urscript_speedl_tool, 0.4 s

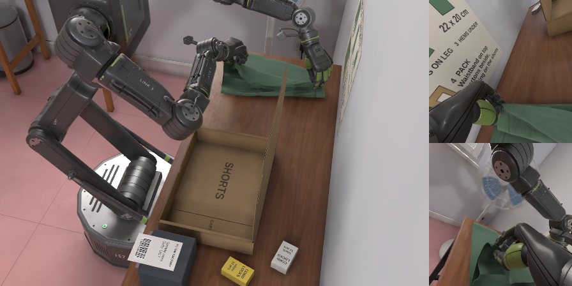R 64 956 1275, 18 94 28, 53 -33 78, 0, tips 19 43 122, 27 58 126, 4 58 125, -12 52 122, -28 53 109. L 339 991 1197, 3 100 -4, -50 5 87, 0, tips 12 -52 119, 19 -61 127, 2 -58 125, -12 -51 121, -27 -53 109. Base. Camera 1041, 0 73 68, 100 0 0

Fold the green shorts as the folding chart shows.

speedl(in_tool([0.022, 0.050, 0.058, -0.05, 0.02, -0.06]), a=5) # right
rq_move(255) # right
set_thumb([0.000, 0.000, 0.000]) # right
set_index([0.000, 0.000, 0.000]) # right
set_middle([0.000, 0.000, 0.000]) # right
set_ring([0.000, 0.000, 0.000]) # right
set_little([0.000, 0.000, 0.000]) # right
speedl(in_tool([-0.022, 0.020, 0.011, 0.04, 0.01, 0.01]), a=5) # left
rq_move(255) # left
set_thumb([0.000, 0.000, 0.000]) # left
set_index([0.000, 0.000, 0.000]) # left
set_middle([0.000, 0.000, 0.000]) # left
set_ring([0.000, 0.000, 0.000]) # left
set_little([0.000, 0.000, 0.000]) # left
set_base([0.000, 0.000, 0.000])
